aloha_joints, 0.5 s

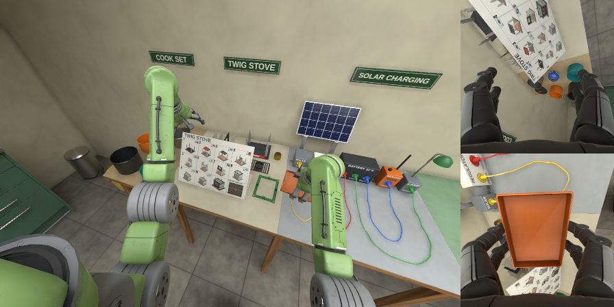R joints 0 -18 86 48 35 -109 -131, 599 -206 227, 44 1 -90, -87 25 -42, 92, tips 18 -56 147, 18 53 147, -18 53 147, -18 -55 146. L joints 10 21 76 41 58 -145 10, 639 286 432, 45 8 -89, -71 64 -30, 126, tips 18 74 147, 18 -74 147, -18 -74 147, -18 74 147. Torso joints 821. Base. Camera 114 3 815, 73 14 -67, 18 -98 -1
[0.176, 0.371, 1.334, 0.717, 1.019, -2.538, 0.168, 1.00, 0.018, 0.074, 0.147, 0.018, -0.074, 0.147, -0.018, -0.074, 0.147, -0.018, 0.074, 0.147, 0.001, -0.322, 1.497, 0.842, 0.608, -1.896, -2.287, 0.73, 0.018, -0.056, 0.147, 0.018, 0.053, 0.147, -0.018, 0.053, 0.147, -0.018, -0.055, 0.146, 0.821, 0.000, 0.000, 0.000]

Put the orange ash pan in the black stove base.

[0.171, 0.369, 1.339, 0.717, 1.018, -2.542, 0.174, 1.00, 0.018, 0.074, 0.147, 0.018, -0.074, 0.147, -0.018, -0.074, 0.147, -0.018, 0.074, 0.147, 0.006, -0.325, 1.498, 0.844, 0.612, -1.896, -2.292, 0.61, 0.018, -0.039, 0.147, 0.018, 0.027, 0.145, -0.018, 0.027, 0.145, -0.018, -0.027, 0.145, 0.821, 0.017, 0.111, -0.028]
